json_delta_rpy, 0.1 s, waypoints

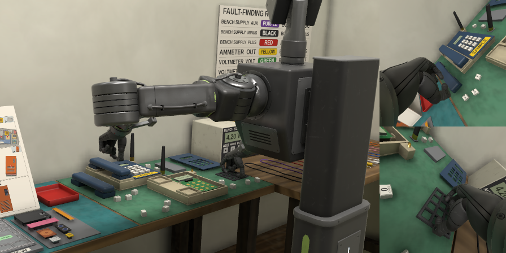R 375 -167 -1, 0 1 -100, 100 1 0, 27, tips 13 12 91, 13 66 92, 6 37 63, -8 34 56, -18 33 50. L 428 290 116, 1 0 -100, -98 17 -1, 5, tips 15 -27 90, 15 -52 92, 5 -37 63, -9 -34 56, -18 -33 51. Base. Camera -717 1120 526, 70 -68 -21, -69 -72 5

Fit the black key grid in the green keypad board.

{"right": {"position": {"x": 0.6, "y": -0.1, "z": 0.5}, "rotation": {"roll": -0.6, "pitch": -0.3, "yaw": 0.0}, "grip": 0.14, "thumb": {"thumb_x": 1.0, "thumb_y": 4.3, "thumb_z": 0.0}, "index": {"index_x": 0.5, "index_y": -3.7, "index_z": 0.0}, "middle": {"middle_x": 0.0, "middle_y": 0.0, "middle_z": 0.2}, "ring": {"ring_x": -0.1, "ring_y": 0.7, "ring_z": 0.0}, "little": {"little_x": -0.3, "little_y": 0.0, "little_z": -0.5}}, "left": {"position": {"x": -0.3, "y": 0.4, "z": 0.3}, "rotation": {"roll": 0.1, "pitch": 0.0, "yaw": -0.2}, "grip": 0.08, "thumb": {"thumb_x": 0.1, "thumb_y": -0.1, "thumb_z": 0.0}, "index": {"index_x": -0.3, "index_y": 0.3, "index_z": -0.1}, "middle": {"middle_x": -0.1, "middle_y": 0.1, "middle_z": -0.8}, "ring": {"ring_x": 0.0, "ring_y": -0.2, "ring_z": 0.0}, "little": {"little_x": 0.6, "little_y": 0.0, "little_z": -0.8}}, "base": {"forward": 0.1, "left": -0.1, "turn_left": 0.0}}
